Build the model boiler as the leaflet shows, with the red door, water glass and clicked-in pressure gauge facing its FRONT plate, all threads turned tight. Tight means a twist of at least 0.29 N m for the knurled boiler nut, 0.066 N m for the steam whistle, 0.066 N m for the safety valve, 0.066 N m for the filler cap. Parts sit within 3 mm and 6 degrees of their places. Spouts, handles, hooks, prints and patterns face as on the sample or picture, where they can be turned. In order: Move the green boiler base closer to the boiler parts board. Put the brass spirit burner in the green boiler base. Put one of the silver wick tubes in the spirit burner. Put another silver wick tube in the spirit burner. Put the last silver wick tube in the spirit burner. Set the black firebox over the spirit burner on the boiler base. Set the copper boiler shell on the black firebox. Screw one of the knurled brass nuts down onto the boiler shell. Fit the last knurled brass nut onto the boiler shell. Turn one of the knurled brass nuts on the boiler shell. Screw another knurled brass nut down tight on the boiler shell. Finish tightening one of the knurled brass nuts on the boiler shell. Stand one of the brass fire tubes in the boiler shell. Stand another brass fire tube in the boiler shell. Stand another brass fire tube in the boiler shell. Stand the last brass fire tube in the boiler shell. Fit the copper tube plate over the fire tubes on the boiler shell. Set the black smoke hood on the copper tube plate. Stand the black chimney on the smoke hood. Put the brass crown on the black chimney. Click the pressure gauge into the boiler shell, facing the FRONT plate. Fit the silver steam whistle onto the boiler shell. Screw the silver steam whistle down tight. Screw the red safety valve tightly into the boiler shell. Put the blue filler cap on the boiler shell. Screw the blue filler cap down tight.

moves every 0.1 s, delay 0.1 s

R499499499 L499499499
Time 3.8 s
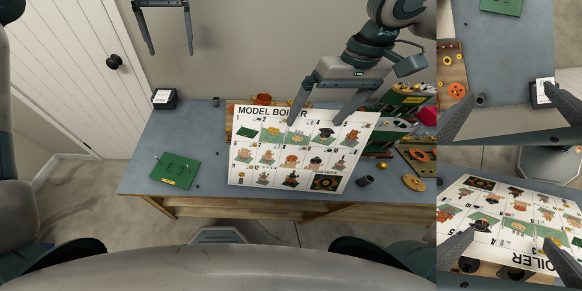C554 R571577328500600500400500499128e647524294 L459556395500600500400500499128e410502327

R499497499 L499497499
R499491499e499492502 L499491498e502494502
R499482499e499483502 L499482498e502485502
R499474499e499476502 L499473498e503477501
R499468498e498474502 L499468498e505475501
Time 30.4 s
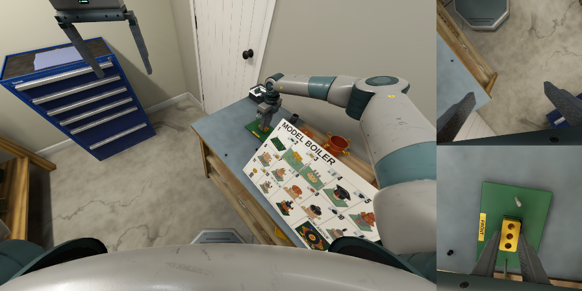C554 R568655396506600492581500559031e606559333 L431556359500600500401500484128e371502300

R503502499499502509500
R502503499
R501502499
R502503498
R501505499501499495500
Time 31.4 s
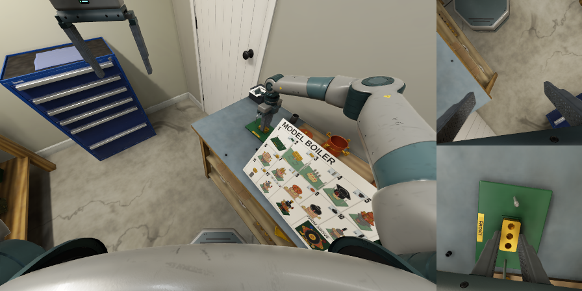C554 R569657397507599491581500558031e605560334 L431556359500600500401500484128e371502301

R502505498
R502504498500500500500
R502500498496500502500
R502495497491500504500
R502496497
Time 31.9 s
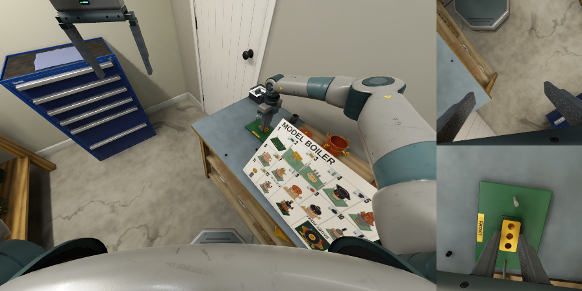C554 R569657397506599491581500558031e605560333 L431556359500600500401500484128e371502301

R501499498496500501500
R500500499
R501501500
R501504500505500497500
R500507499509500496500
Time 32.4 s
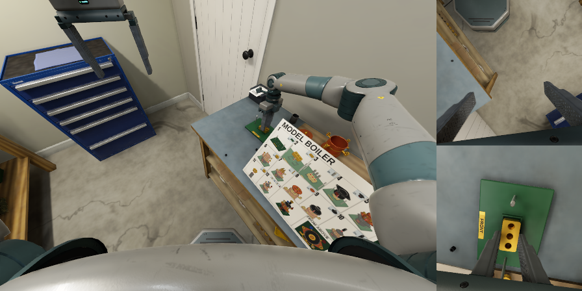C554 R569656397502599484581508558031e602562334 L431556359500600500401500484128e371502301

R501507498508500496500
hold
hold
hold
hold
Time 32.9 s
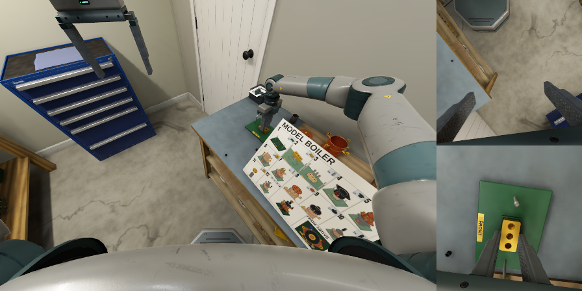C554 R569657397506599491581500558031e605560333 L431556359500600500401500484128e371502301

R501499499509499501500
R500494500517499501500
R500495500516499502500
R500498499
hold
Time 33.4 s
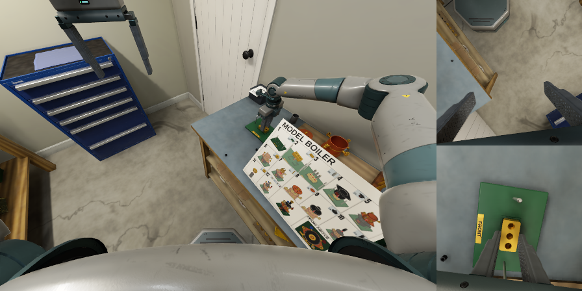C554 R569656397506600506581492558031e613557329 L431556359500600500401500484128e371502301

R498500497499500500500
R499502498495500502500
R500504499491500504500
hold
hold
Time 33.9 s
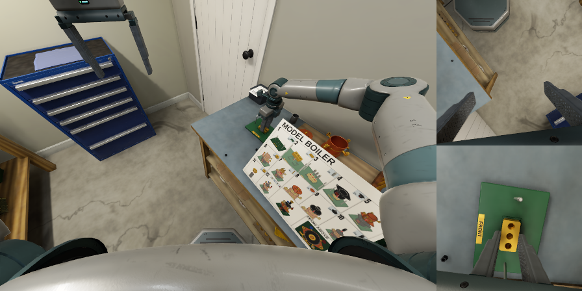C554 R569657397503600504581495559031e612559329 L431556359500600500401500484128e371502301

R500500499499500500500
hold
hold
hold
R500504499
R500508499
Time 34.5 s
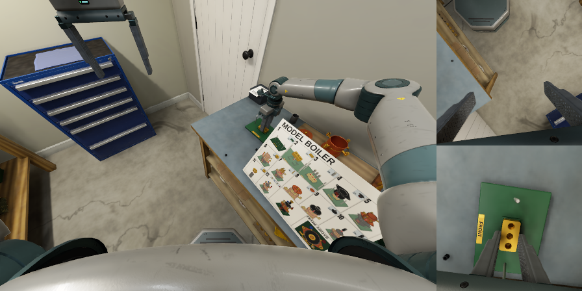C554 R569657397501600499581500559031e611559330 L431556359500600500401500484128e371502301

R501508498
hold
hold
hold
hold
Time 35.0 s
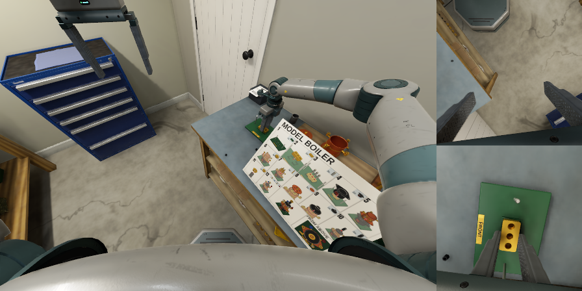C554 R569658398501600499581500559031e611560331 L431556360500600500401500484128e371502301

R500503498
R500500498500500500514
R500499498
hold
hold
hold
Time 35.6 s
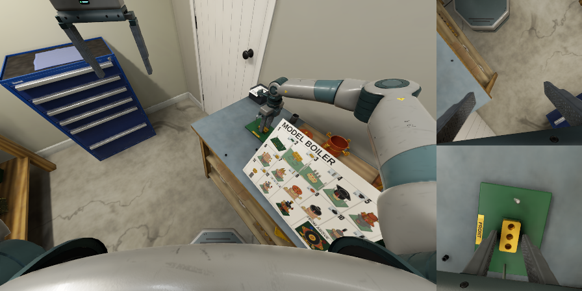C554 R568658397501600499581500559045e611560330 L431556359500600500401500484128e371502300

R501498499
hold
hold
R500499499
hold
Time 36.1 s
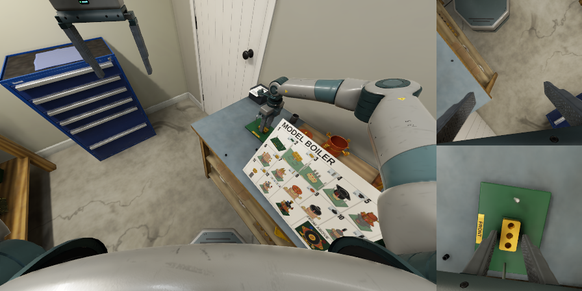C554 R569658397501600499581500559045e611559330 L431556359500600500401500484128e371502301

R500497499
R500490499
R500480499
R500464498
R501452496500502500497
R504447490500507500500
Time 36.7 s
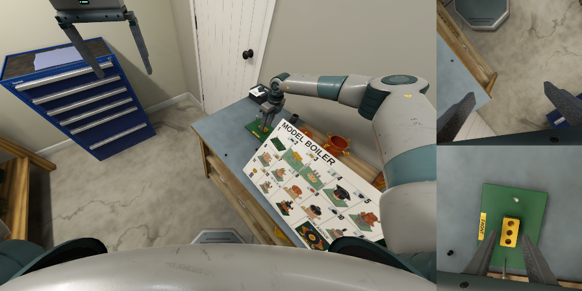C554 R569651397501600499581500559045e613556329 L431556359500600500401500484128e371502300

R508450481500514500496e518470489 Le502502503
R513456470500522500500e526472483
R517462461499529500495e532474476
R520470453499535501500
R522477448500539500495
